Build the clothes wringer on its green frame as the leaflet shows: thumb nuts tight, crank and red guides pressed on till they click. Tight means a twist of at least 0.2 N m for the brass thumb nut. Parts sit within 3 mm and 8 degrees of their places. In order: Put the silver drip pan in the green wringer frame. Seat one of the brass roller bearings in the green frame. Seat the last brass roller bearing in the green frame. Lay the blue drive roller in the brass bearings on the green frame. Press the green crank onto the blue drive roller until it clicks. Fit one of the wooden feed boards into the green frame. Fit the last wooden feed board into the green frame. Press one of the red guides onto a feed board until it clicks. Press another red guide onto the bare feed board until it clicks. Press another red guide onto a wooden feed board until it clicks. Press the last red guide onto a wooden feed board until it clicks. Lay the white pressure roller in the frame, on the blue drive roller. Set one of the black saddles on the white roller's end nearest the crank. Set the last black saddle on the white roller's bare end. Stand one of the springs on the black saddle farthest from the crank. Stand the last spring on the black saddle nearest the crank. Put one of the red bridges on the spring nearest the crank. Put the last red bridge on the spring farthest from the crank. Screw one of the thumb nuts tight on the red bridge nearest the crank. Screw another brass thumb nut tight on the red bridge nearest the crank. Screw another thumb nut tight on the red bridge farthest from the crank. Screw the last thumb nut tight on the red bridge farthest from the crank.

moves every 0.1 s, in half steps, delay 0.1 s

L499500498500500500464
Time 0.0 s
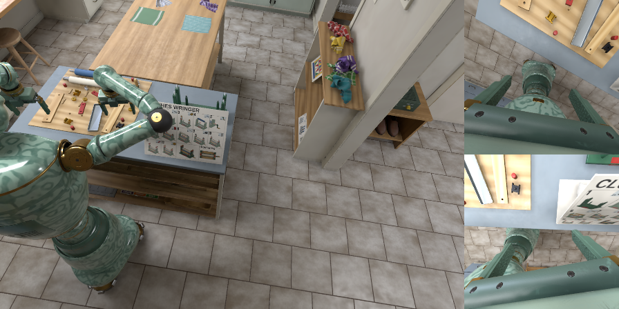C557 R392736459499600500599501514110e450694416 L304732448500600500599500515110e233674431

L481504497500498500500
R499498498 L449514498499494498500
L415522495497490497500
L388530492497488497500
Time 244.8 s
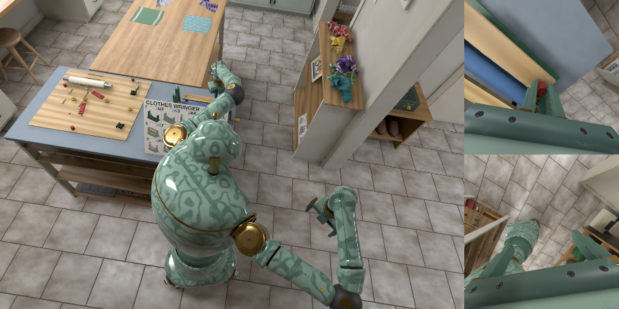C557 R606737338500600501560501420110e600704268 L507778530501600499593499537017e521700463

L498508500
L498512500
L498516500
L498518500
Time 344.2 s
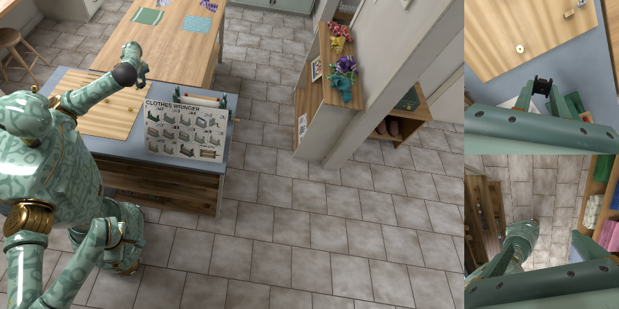C557 R431737308500600501513501401110e390703250 L404756528499600500578501563031e412680459

L622468491499564498500e503502489
L622470491499564498500e503506501
L618474491501562497500e502508512
L603482493501552497500
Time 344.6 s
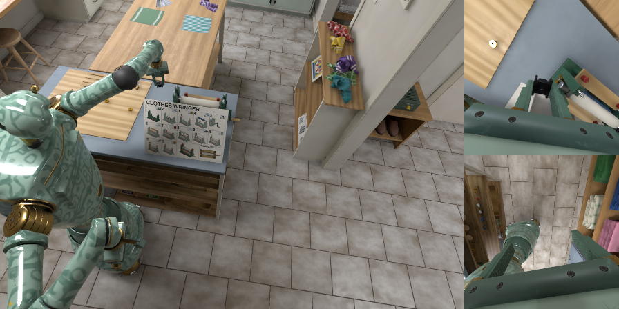C557 R431737308500600501513501401110e390704250 L430750525499600500598501520031e413681457

L581490495499542498500
L551502498499528498500
L527510499499514498500
L510508502501506497500
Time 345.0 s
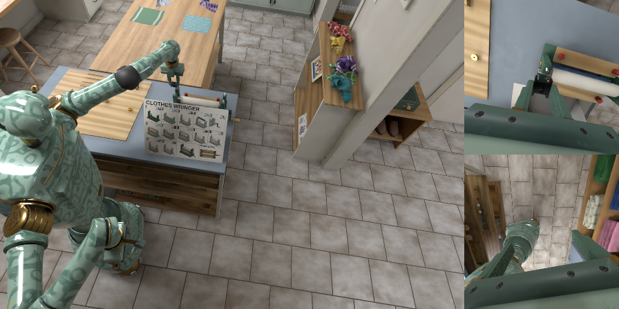C557 R431737308500600501513501401110e390704250 L448748523499600500599501487031e414685461

hold
hold
hold
hold
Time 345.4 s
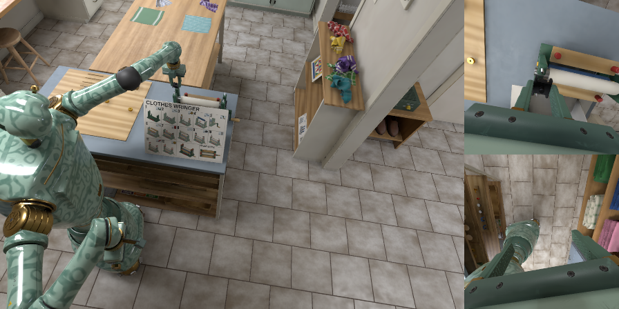C557 R431737308500600501513501401110e390704250 L448749524500600500599500485031e414685461

hold
L497498499
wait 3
L496508497
L493516495
L493520495
L495520496498498501500
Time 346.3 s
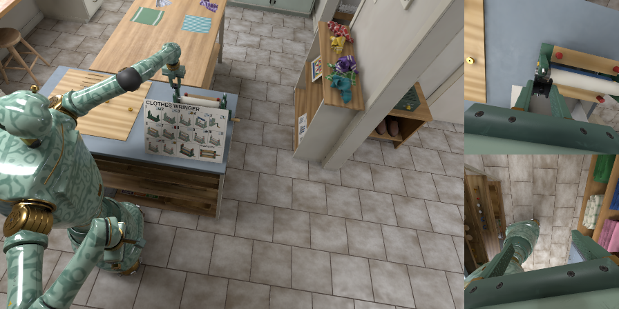C557 R431737308500600501513501401110e390704250 L448752523500600500599500485031e414686459

L496516497
L498508501500500500500
L500502500
hold
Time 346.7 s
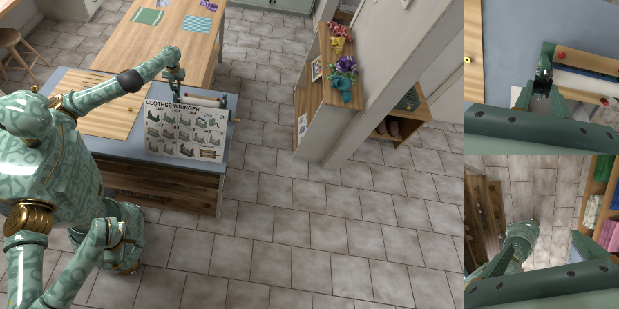C557 R431737308500600501513501401110e390704250 L447755523500600499599500486031e415687460

hold
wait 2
L497500499
L497502499502500499500
L500504500
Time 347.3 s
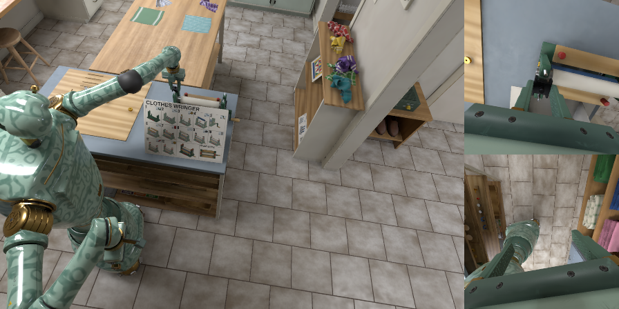C557 R431737308500600501513501401110e390704250 L447755523500600500599500486031e415687459

L500506500
L497506499
L497506499
L499506498
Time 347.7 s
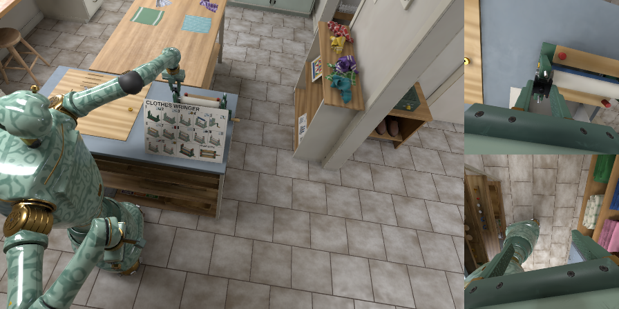C557 R431737308500600501513501401110e390704250 L447757523500600500599500486031e415688459

L500506500
hold
hold
hold
L499504498
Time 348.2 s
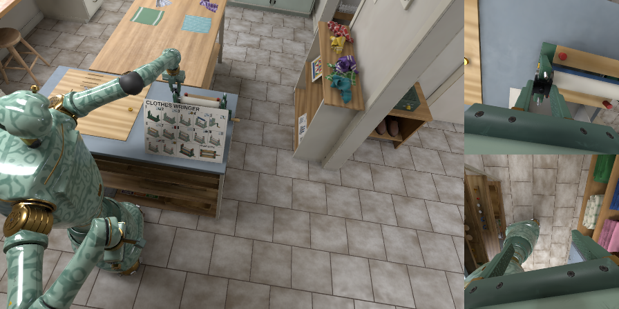C557 R431737308500600501513501401110e390704250 L447758523500600500599500486031e416689459

L500518500
L498528501
L498530501
L498524501
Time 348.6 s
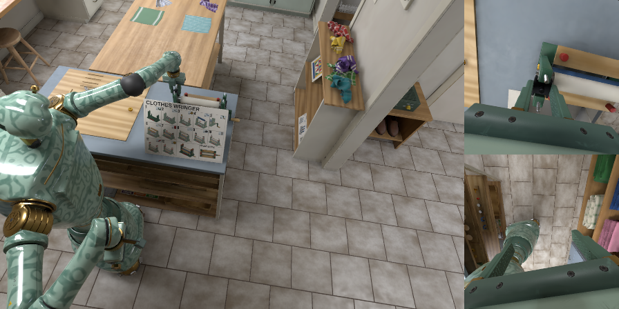C557 R431737308500600501513501401110e390704250 L447763523500600500599500486031e416691459

L498516501
L498510501
hold
hold
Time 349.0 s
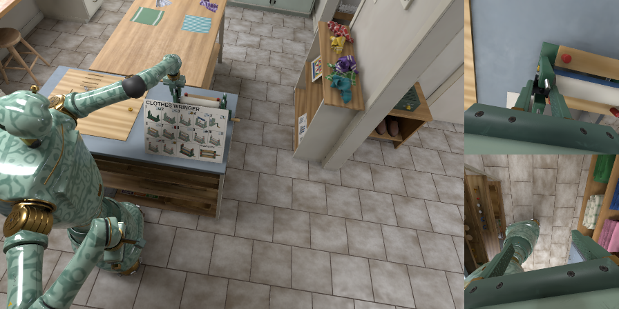C557 R431737308500600501513501401110e390704250 L447766523500600500599500486031e417694459

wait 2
L499500503
L499504503
L499508503
L499510503
L498510501
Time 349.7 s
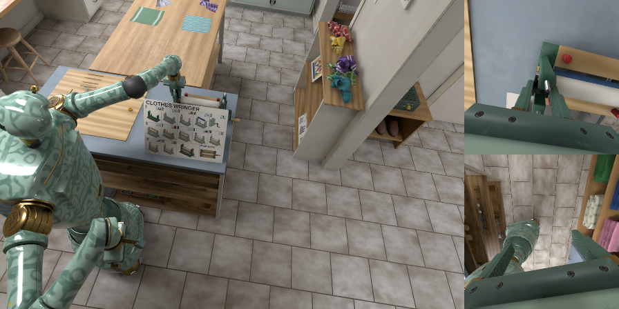C557 R431737308500600501513501401110e390704250 L448767523500600500599500486031e417694459

L498498501
hold
hold
hold
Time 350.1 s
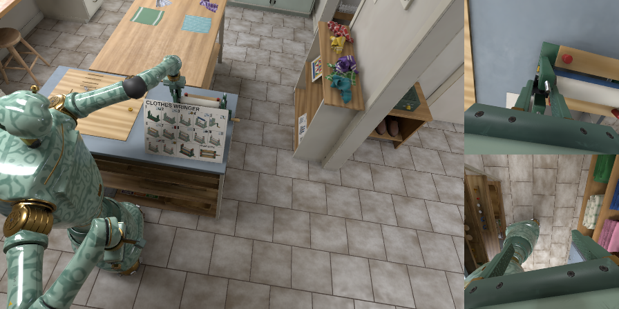C557 R431738308500600501513501401110e390704250 L447767523500600500599500486031e417695459

hold
L500500500500500500510
L500500500500500500509
hold
hold
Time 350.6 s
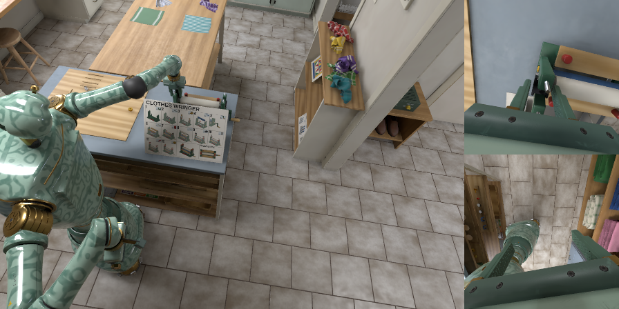C557 R431737308500600501513501401110e390704250 L448768523500600500599500486040e417695459

L498498501
L498478501
L498450501500502500500
L491426505500514500500
L478414514500530500500
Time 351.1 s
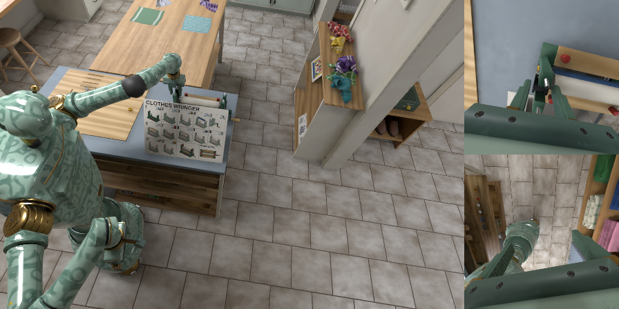C557 R431737308500600501513501401110e390704250 L447761523500600500599500484040e416690459

L455432535500548500500
L432466555498560501500e476472540
L417496565498564501500e476484549
L416514568500566500500
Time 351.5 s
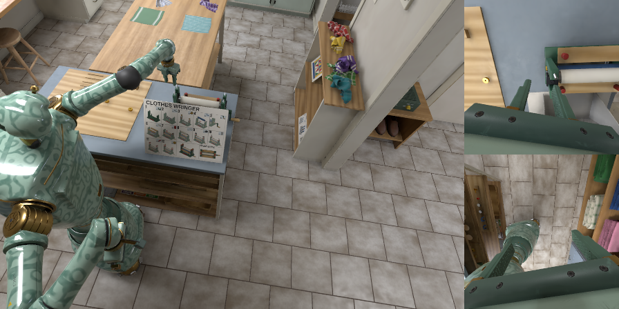C557 R431737308500600501513501401110e390704250 L437749532500600500586500450040e411683466

L415524566500566500500
L417528565500566500500
L417534565500566500500
L419536564501566502500
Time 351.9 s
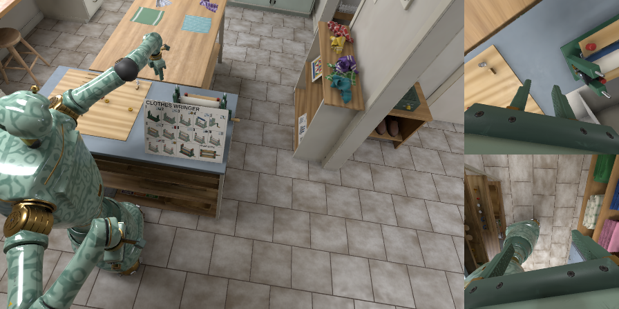C557 R431737308500600501513501401110e390704250 L419754546501600499553499415040e407686478

L420538563503566501500
L422540562502566499500e466526559
L423546559500566500500e459528563
L426550560500566500500e455534560
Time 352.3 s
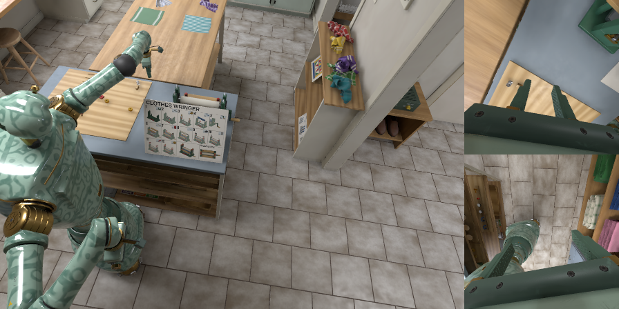C557 R431737308500600501513501401110e390704250 L402763559500600499507499400040e399692491

L428558557502566499500e456542558
L433564554502566499500
L449564541502558499500
L466560530502548499500
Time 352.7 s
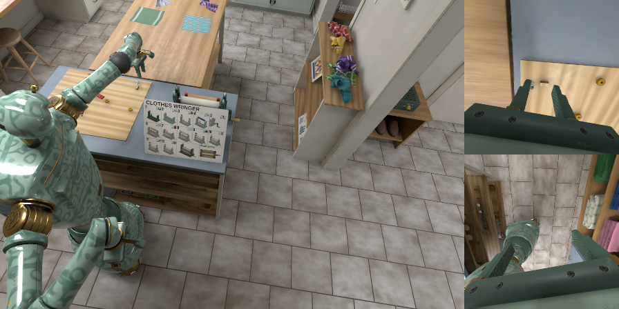C557 R431737308500600501513501401110e390704250 L389774570500600499465499406040e392700501

L482548517502534499500
L490534507502522499500
L496516502502512499500
L500506500
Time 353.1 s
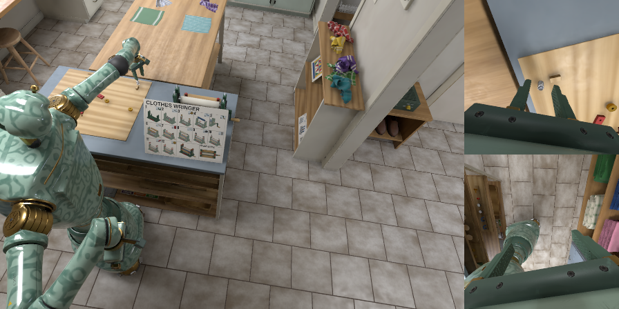C557 R431737308500600501513501401110e390703250 L384785574500600499441500419040e387708506

hold
hold
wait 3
L502498499
hold
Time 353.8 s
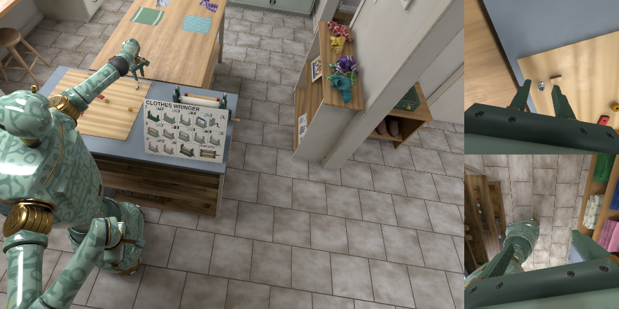C557 R431737308500600501513501401110e390703250 L384786574500600500440500420040e387708506

hold
hold
L483506507500500500495
L468514512
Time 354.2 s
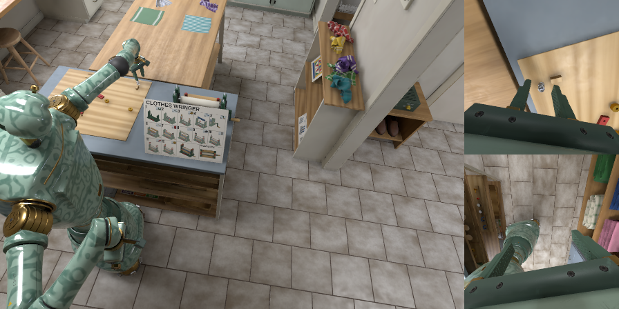C557 R431737308500600501513501401110e390703250 L384786574501600500440500420037e386709506

L468534512501500502500
L476550510
L489548506
L495538503
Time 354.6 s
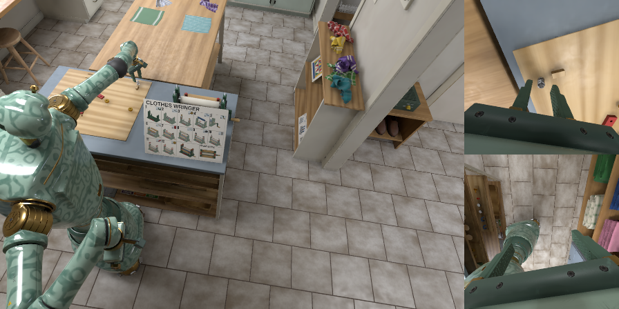C557 R431737308500600501513501401110e390704250 L378794577499600500440500420035e382716509

L500526500
L500516500
L500506500
hold
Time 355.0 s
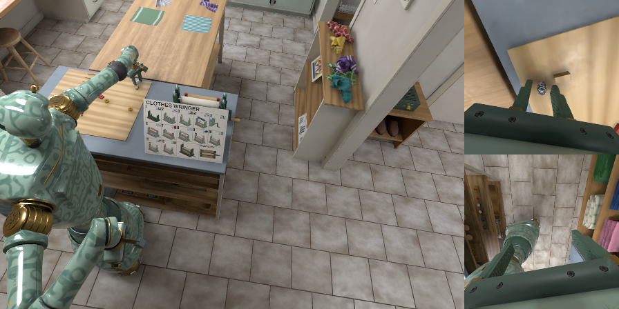C557 R431737308500600501513501401110e390703250 L378799577500600500440500420035e382719509

hold
hold
L500500500500500500465
hold
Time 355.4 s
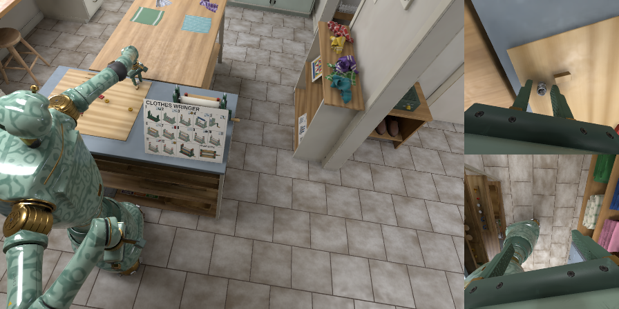C557 R431737308500600501513501401110e390703250 L378799577500600500440500420033e382719509

hold
hold
L499496498
L499474498500498500500e505474497
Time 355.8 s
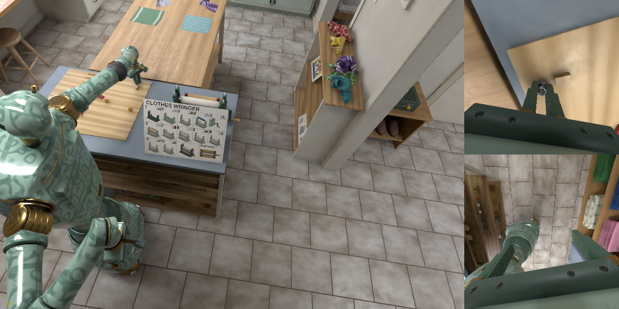C557 R431737308500600501513501401110e390703250 L378799577500600500440500420015e381719509

L506448494500492500500
L527432479500472500500
L549428460500450500500
L564432450500438500500
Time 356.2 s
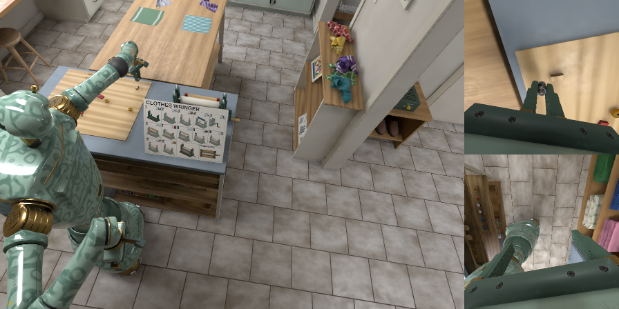C557 R430737308500600501513501401110e391704250 L382788574500600501452501412015e386711507

L570438444498436501500
L574444443498436501500e551450443
L575446442498436501500
L577448441497436499500
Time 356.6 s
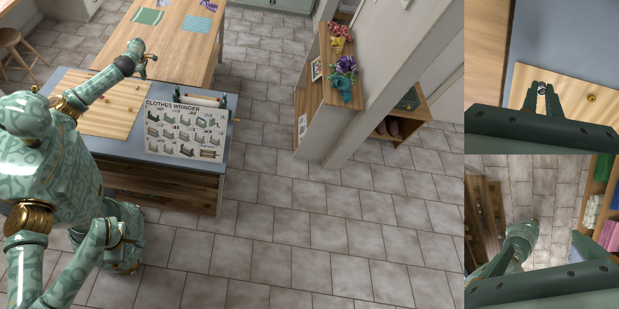C557 R431737308500600501513501401110e391704250 L399773561500600501502501400015e400697492

L576450439497436499500
L576452439497436499500
L577452441498436501500
L579452440498436501500
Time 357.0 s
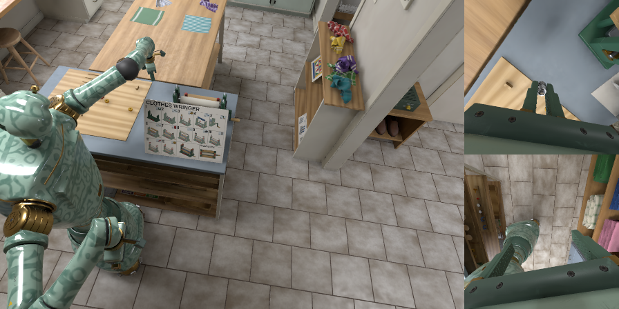C557 R431737308500600501513501401110e391704250 L413764550500600500542500409015e406691482

L579454440500438500500e518472449
L577454441499438498500
L577454441499438498500
L579458440497436499500
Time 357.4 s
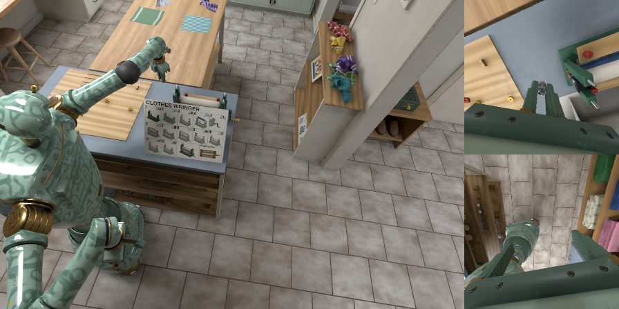C557 R431737308500600501513501401110e390703250 L429754537500600500578500438015e410685470

L579464440498438501500
L568476448500446500500
L554490460500456500500
L534504475499470498500
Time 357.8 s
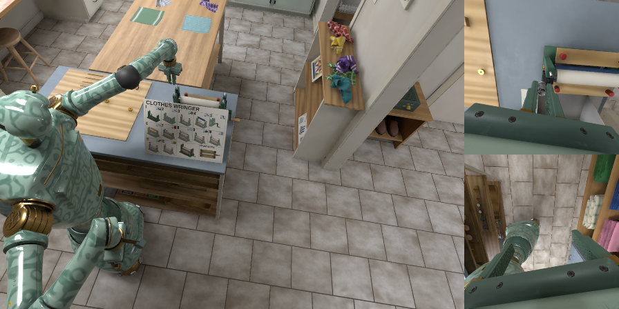C557 R431738308500600501513501401110e390703250 L445748525500600500597500475015e413684461

L516512487499484498500
L504510495
hold
hold
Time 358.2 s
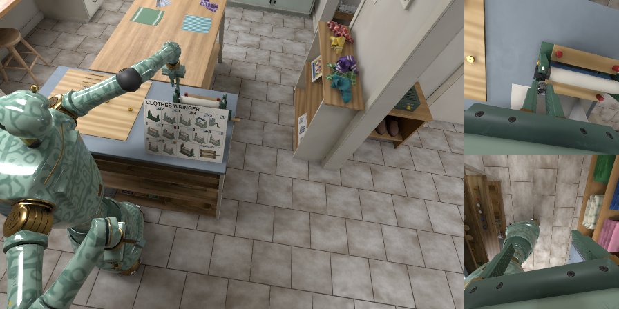C557 R431737308500600501513501401110e390703250 L448750523500600500599500486015e414685460

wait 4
L498500501
hold
hold
hold
L497508499
L496518500
L496528500
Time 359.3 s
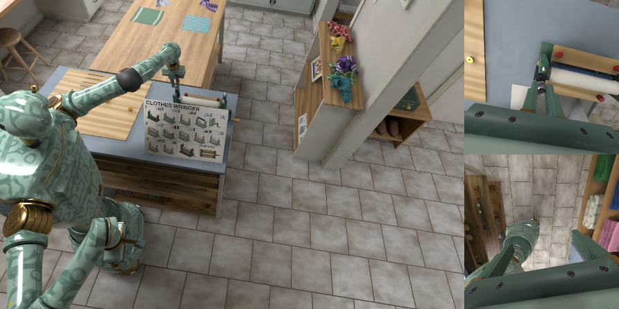C557 R431737308500600501513501401110e390703250 L448752523500600500599500486015e415687459

L497532499
L498530501e502508504
L500522500e501506502
L500512500
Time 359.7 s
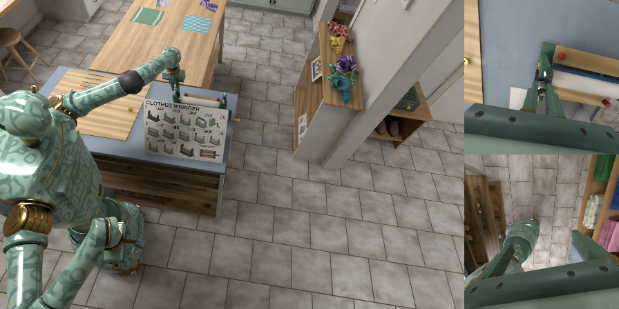C557 R431737308500600501513501401110e390703250 L448758523500600499599500485015e415689460

L499508498
hold
L498500501
hold
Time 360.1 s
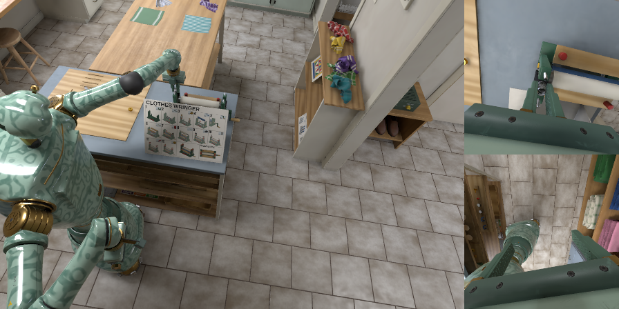C557 R431737308500600501513501401110e390704250 L448759523500600499599499485015e416690460

hold
hold
L499502498
L499504498501498502500
L500506500
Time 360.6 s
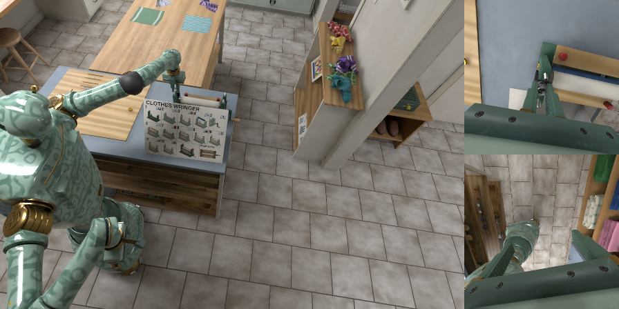C557 R431737308500600501513501401110e390704250 L448760523500600500599500486015e416690460

L498508501
L497510499
L499510498
L499508498
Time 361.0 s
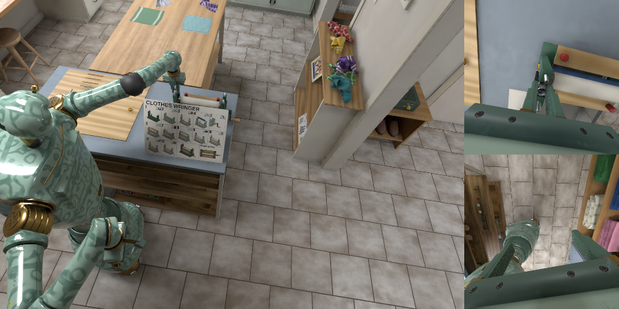C557 R431737308500600501513501401110e390704250 L447762523500600500599500486015e416691459

L500508500
L500510500
L500510500
L497510499
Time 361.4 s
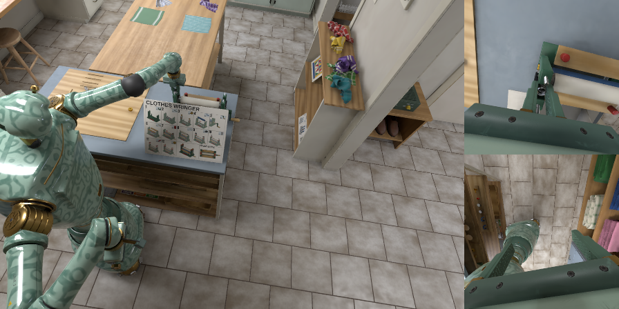C557 R431737308500600501513501401110e390704250 L448764523500600500599500486015e417692459

L497512499
L500500500
hold
hold
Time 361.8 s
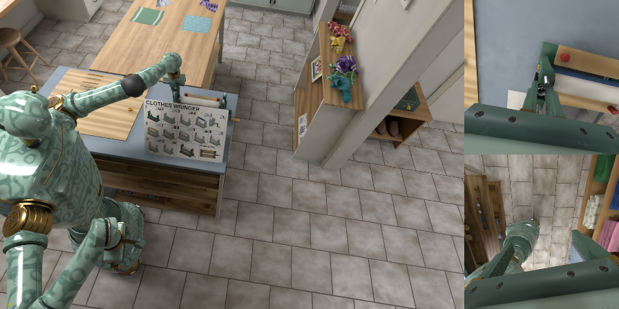C557 R431738308500600501513501401110e390704250 L448764523499600500599501486015e417693459

hold
hold
L500500500500500500511
hold
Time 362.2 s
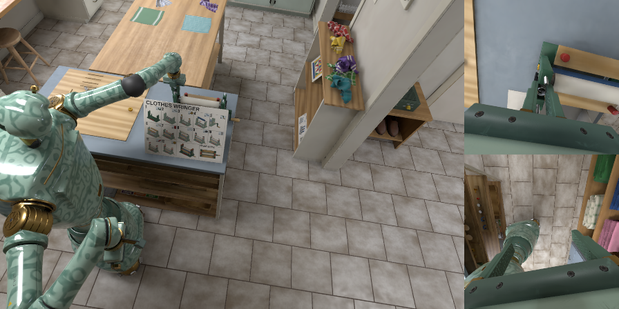C557 R431737308500600501513501401110e390704250 L448764522500600500599500486015e417693459

hold
hold
L498496501
L498472501
L496442502
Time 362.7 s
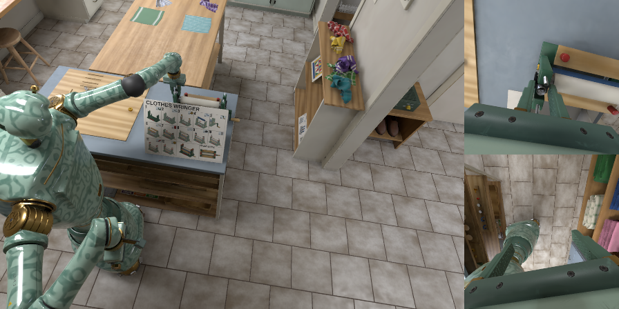C557 R431737308500600501513501401110e390704250 L448763523499600500599500486026e417693459

L462438509
L418456521
L388484533500502500500e485466506
L377506536
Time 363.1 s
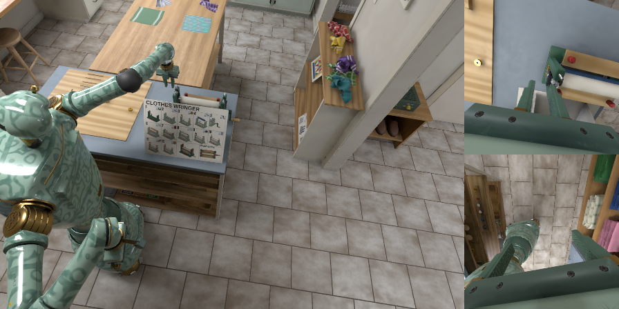C557 R431737308500600501513501401110e390703250 L434752527500600500599500486026e414684459

L372518537
L372522537
L370526537500502500500
L370528537e478502557
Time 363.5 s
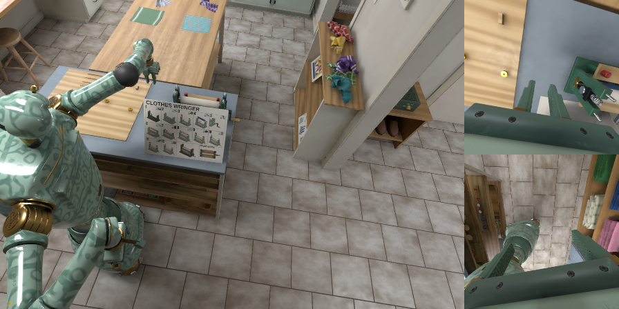C557 R431738308500600501513501401110e390703250 L407757535501600500599499485026e411683466

L370528537e474504562
L372528537499502503500e470508566
L374528536
L375528537
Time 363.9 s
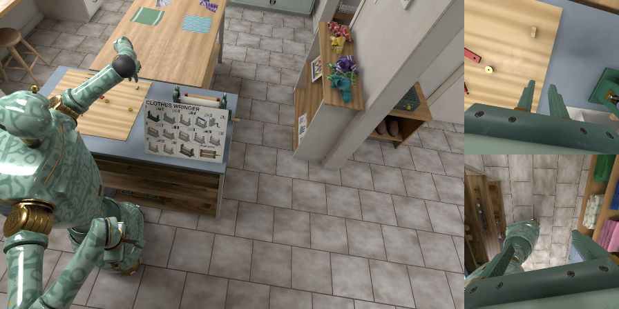C557 R431737308500600501513501401110e390704250 L383762542500600499599499484026e406683476

L373530538
L373530538
L375530537502502499500
L376532535
